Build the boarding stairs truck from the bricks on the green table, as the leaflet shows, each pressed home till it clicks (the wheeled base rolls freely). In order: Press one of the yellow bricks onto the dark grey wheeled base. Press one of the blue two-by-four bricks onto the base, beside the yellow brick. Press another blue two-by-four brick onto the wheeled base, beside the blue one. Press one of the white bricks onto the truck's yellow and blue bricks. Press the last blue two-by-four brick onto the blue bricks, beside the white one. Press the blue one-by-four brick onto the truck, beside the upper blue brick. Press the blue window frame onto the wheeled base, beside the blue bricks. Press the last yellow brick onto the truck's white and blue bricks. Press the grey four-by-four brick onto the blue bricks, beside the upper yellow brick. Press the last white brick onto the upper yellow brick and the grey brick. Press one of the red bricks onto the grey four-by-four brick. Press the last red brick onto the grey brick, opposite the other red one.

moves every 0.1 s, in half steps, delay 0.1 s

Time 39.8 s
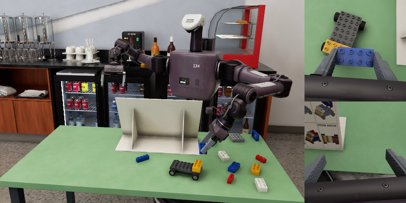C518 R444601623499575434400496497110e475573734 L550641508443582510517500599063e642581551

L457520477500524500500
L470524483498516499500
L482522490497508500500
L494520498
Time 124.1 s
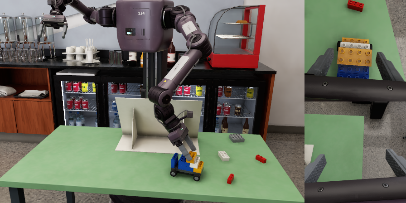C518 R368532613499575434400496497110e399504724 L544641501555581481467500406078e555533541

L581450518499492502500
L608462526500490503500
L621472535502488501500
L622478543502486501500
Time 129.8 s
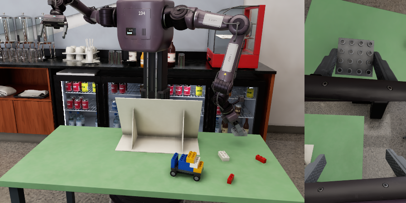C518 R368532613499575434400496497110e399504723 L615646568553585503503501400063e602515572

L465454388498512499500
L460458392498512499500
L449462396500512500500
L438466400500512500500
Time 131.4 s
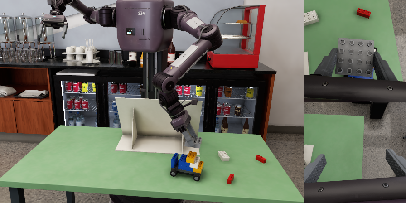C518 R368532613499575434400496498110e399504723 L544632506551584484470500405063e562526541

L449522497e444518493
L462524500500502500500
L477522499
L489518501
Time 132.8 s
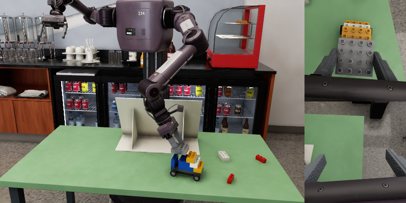C518 R368532613499575434400496497110e399504724 L532638505551584483468500405063e547531539

hold
L502506501
L502512501
L502518501502502501500
L502522501
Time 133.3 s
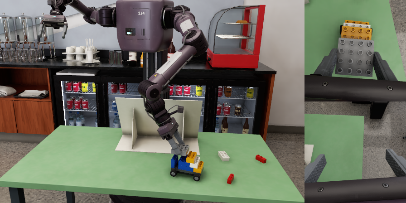C518 R368532613499575434400496497110e399504724 L532640505551584483468501405063e546532539

L504520501
L504516501
L503510500
L502506501
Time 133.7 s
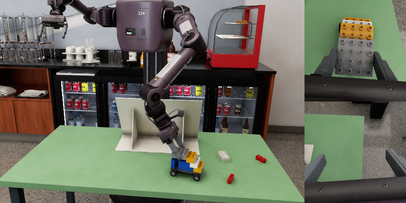C518 R368532613499575434400496497110e399504724 L533644504551585483467501406063e545534540

L502504501
L502504501
L502508501
L500512500
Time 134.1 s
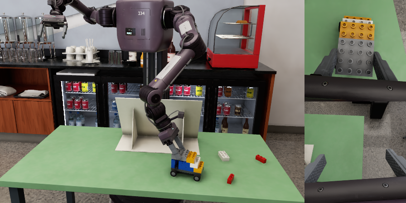C518 R368532613499575434400496497110e399504723 L533645505551584483467501406063e544535540

L499516502500500503500
L499522502
L502526501501500506500
L502530501
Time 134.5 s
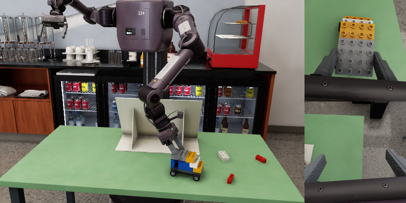C518 R367532613499575434400496498110e399504723 L532645505551584483467501406063e543535540

L502534501502500507500
L503534500
L502534501502500507500
hold
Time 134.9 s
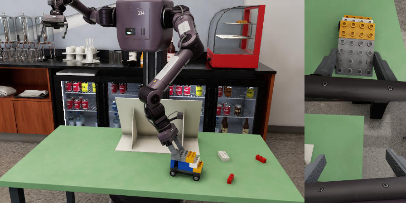C518 R368532614499575434400496497110e398504723 L532646505551584483467501406063e543536540

hold
hold
hold
hold
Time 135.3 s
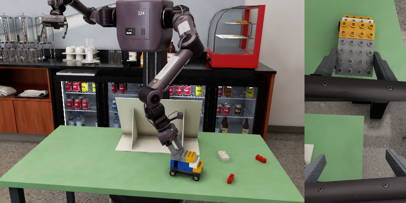C518 R368532614499575434400496497110e398504723 L532646505551584483467500406063e543536540

hold
L504518501502500504500
L506504499500500500515
L508500499
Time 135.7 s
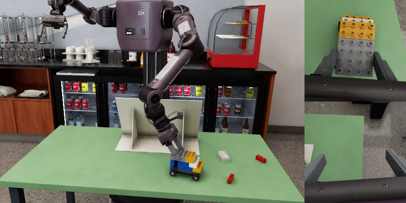C518 R368532613499575434400496498110e398504723 L532646505551584483467500406063e544536540

L506500499
hold
hold
hold
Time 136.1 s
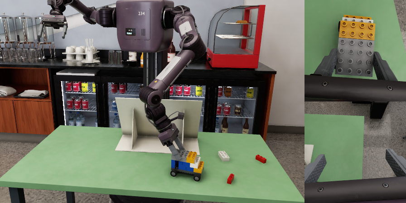C518 R368532613499575434400496498110e399504723 L533646504551585483467501406063e545535540

hold
hold
hold
hold
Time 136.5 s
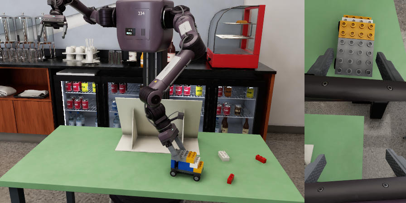C518 R368532613499575434400496498110e399504723 L533646504551584483467501406078e545535540

L502496501
L502482501
L506464499500500500473
L525450492
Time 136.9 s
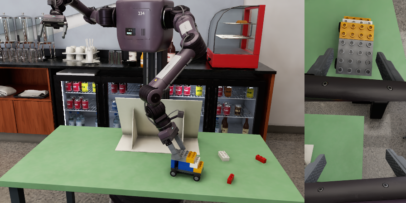C518 R368532613499575434400496497110e399504724 L533642504551584483467501406078e547533540

L548444480
L578448465500508500500e565454499
L602456457500518500500e577450507
L615468460500530500500
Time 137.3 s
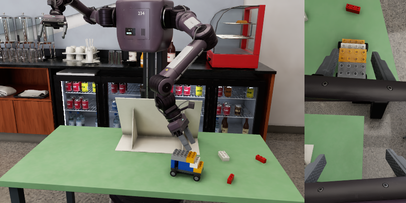C518 R368532613499575434400496497110e399504724 L548631498550584479461501408051e561523540

L620476467498540499500
L618484483498548499500
L610496505500554500500
L595510532500556500500e612476594
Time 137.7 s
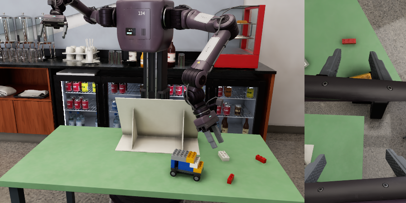C518 R368532612499575434400496497110e399504724 L571628493542584466436501423051e580516548

L579522555497556500500e598484604
L559532579497556500500e575486598
L539538594497556500500
L522542606497552500500
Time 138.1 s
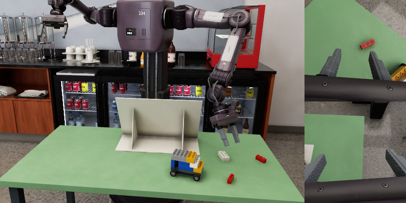C518 R368532613499575434400496497110e399504723 L587634510522584450408501460051e603511573

L511546613499546502500
L499546611499536502500
L494542601497524500500
L493538585500512500500e486532483
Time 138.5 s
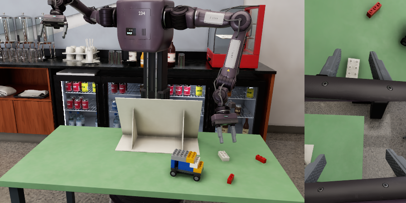C518 R368532613499575434400496497110e398504723 L588644533508583445401500486051e604512574

L495532566500504500500e489534491
L496528543e491534495
L497526523
L498516509
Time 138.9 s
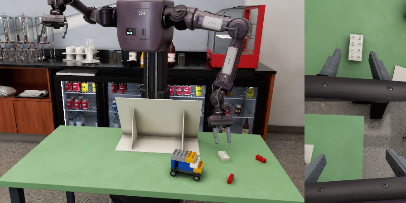C518 R368532613499575434400496497110e399504723 L586651543507583445401500488051e601519572

hold
hold
hold
L501512493
L501526486
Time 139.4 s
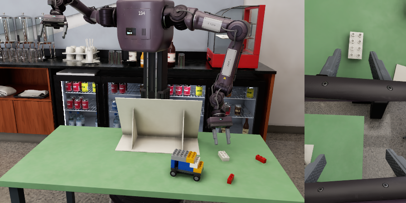C518 R368532613499575434400496497110e399504723 L587652543507583445401500488051e601521572

L501532480
L502534478
L501532480
L500526484
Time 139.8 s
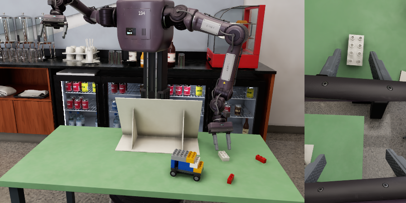C518 R368532612499575434400496497110e399504723 L587659538507583445401500488051e597527569

L500518490
L502512494
L503506497
hold
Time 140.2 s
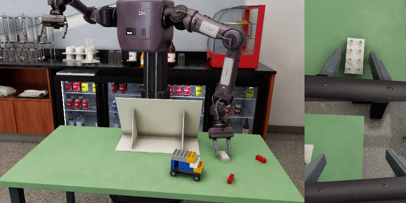C518 R368532612499575434400496497110e399504723 L587663536507583445401500488051e596530568

hold
L500498503499500502469
hold
hold
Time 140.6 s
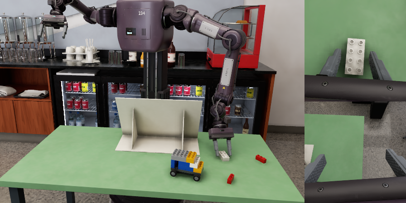C518 R368532612499575434400496497110e399504723 L587663536506583445401499488044e596530569

L500498500
hold
hold
hold
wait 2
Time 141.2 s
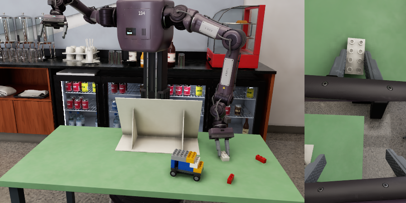C518 R368532612499575434400496497110e399504723 L587663536506583444401499488030e596530569

hold
L499500502
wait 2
L499482502
L498462499
L496442483500504500500
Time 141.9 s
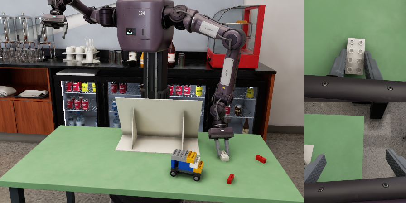C518 R368532612499575434400496497110e399504723 L587662536506583445401499488030e597529569

L486430463500510500500
L474424440500516500500
L463422423500522500500
L448426416500524500500
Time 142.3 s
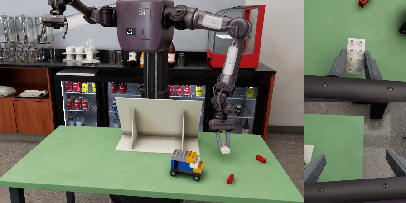C518 R368532613499575434400496498110e399504723 L583645525502583444400500497030e603513574

L433434414500524500500
L417446424500522500500
L404458437500522500500
L399474456500520500500
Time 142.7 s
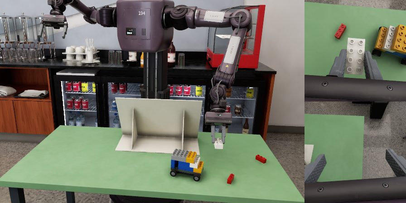C518 R368532612499575434400496497110e399504723 L567632507492583445401500515030e603511573

L399488474500518500500
L411504489499516502500
L424514497499514502500
L443522500500512500500
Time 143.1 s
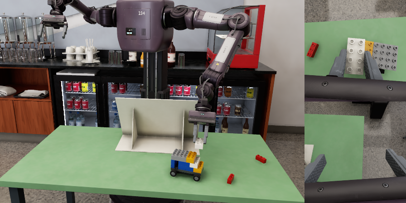C518 R368532612499575434400496497110e399504723 L546631501484583446404500528030e599516567

L459528503500508500500e474522471
L477526502
L490518500
L497512503
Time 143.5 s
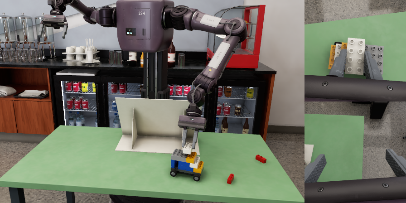C518 R368532612499575434400496497110e399504723 L538637501482583447405500533030e595521563

hold
hold
hold
L503502503500502500500
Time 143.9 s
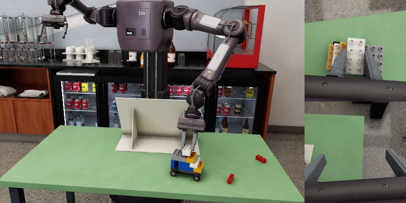C518 R368532613499575434400496497110e399504723 L538638501482583447405500532030e594521562

L506506502
L505508504
L503506503
L502504501
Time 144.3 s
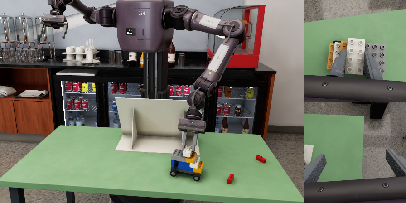C518 R368532613499575434400496497110e399504723 L539639502481583447406500533030e594522562

L500504503502502501500
L500506503
L503510503
L503516503501500498500
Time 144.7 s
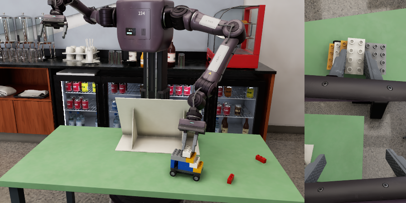C518 R368532613499575434400496497110e399504723 L539640502480583448406499534030e594522562

L503520503
L505524504503500497500
L507528504
L507530504
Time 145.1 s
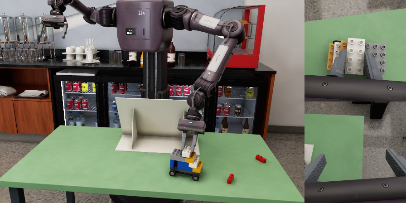C518 R368532614499575434400496497110e399504723 L538640502480583448406499534030e593522562

hold
L507530504505500497500
hold
hold
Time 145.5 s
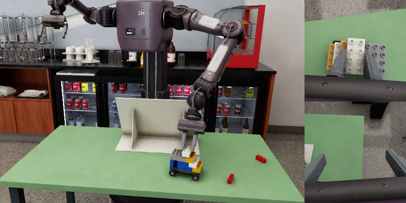C518 R368532614499575434400496497110e399504723 L538640502480583447406499534030e593522562

hold
hold
hold
L507530504505500497500
hold
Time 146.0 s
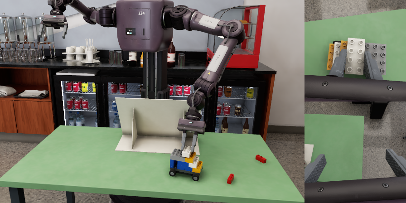C518 R368532614499575434400496497110e399504723 L538640502480583447406499534030e593522562

hold
hold
hold
hold
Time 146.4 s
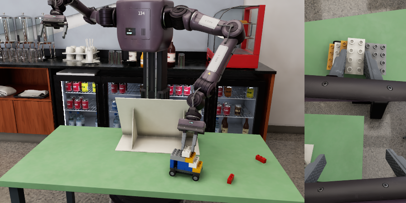C518 R368532614499575434400496497110e399504723 L538640502480582447406499534030e593522562

L509514502504500498500
L507500501503500497500
L504494501
L500490503
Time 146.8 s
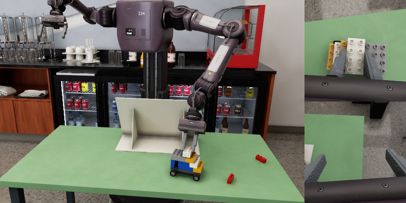C518 R368532612499575434400496498110e398504723 L539639501481583448406500534030e594522562

L500488503499500502500
hold
hold
hold
